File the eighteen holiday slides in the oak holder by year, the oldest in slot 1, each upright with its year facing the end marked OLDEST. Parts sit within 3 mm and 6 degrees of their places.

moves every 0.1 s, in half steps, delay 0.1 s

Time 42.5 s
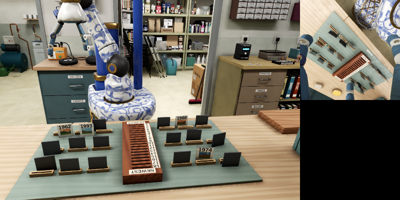C522 R438529432499600500591501540142t500418647i571541647m429541647e422484510

hold
B500503494
B501509480
B503518462
B505525448
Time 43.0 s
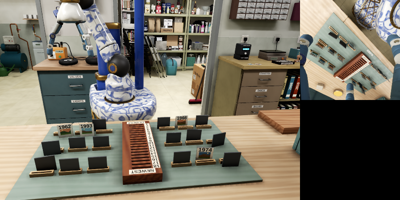C522 R436530434500600500594500535142t500418647i571541647m429541647e426484513

B505528440
B505528440
B505525447
B503518461
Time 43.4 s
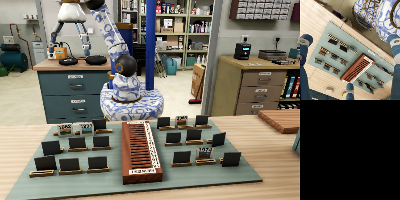C522 R435529441499600500598501519142t500418647i571541647m429541647e437484520

B501509479
hold
hold
hold
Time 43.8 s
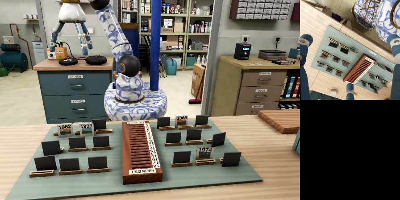C522 R434529442499600500599501515142t500418647i571541647m429541647e439484522

hold
hold
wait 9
R500502498500506500500t500504500i497498500m503498500
R500504496500514500500t500509500i492495500m508495500
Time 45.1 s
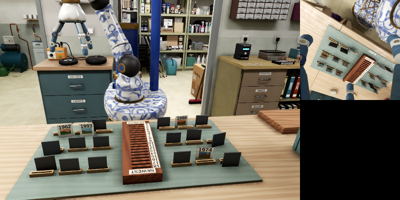C522 R434530442499600500599501514142t500419647i570540647m430540647e440484522

R499512492500534500500t500512500i490494500m510494500
R499520488500556500500t500510500i491495500m509495500
R496528484502572500500t500508500i491495500m509495500
R496534480502578502500t500506500i491495500m509495500
